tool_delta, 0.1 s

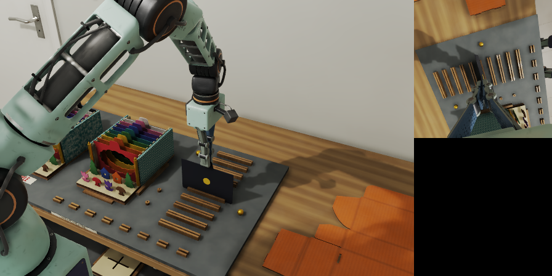R -4 676 893, 0 100 0, -47 0 -88, 1. Base. Camera 1620, 0 56 83, 100 0 0

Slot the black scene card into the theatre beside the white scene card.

R500500490500500500499
